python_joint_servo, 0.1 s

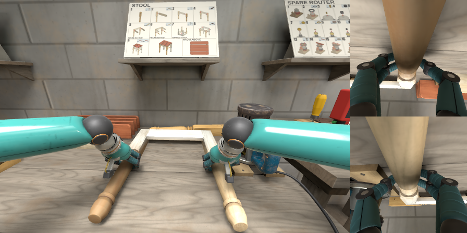R joints 57 38 -56 86 25 -68 -25, 594 -163 712, 54 -5 -84, 7 100 -2, 39, tips 0 -32 145, 12 25 146, -12 24 146. L joints 57 40 -55 82 31 -59 -36, 614 178 711, 53 -3 -85, 6 100 0, 40, tips 0 29 145, 12 -28 146, -12 -28 146. Torso joints 453. Base. Head -1 19. Camera 199 -1 1040, 95 -1 -32, -1 -100 0
right.servo_j([0.989, 0.658, -0.972, 1.505, 0.428, -1.184, -0.436])
right.gripper.move(0.039)
right.move_thumb(0.000, -0.032, 0.145)
right.move_index(0.012, 0.025, 0.146)
right.move_middle(-0.012, 0.024, 0.146)
left.servo_j([1.003, 0.704, -0.961, 1.431, 0.549, -1.036, -0.634])
left.gripper.move(0.040)
left.move_thumb(0.000, 0.029, 0.145)
left.move_index(0.012, -0.028, 0.146)
left.move_middle(-0.012, -0.028, 0.146)
torso.move(0.453)
base.move(0.000, 0.000, 0.000)
head.move(-0.013, 0.327)

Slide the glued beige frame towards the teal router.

right.servo_j([0.980, 0.667, -0.972, 1.530, 0.425, -1.190, -0.431])
right.gripper.move(0.024)
right.move_thumb(0.000, -0.001, 0.133)
right.move_index(0.012, -0.001, 0.137)
right.move_middle(-0.012, -0.001, 0.137)
left.servo_j([0.996, 0.712, -0.961, 1.458, 0.542, -1.047, -0.623])
left.gripper.move(0.025)
left.move_thumb(0.000, -0.002, 0.133)
left.move_index(0.012, -0.004, 0.138)
left.move_middle(-0.012, -0.003, 0.138)
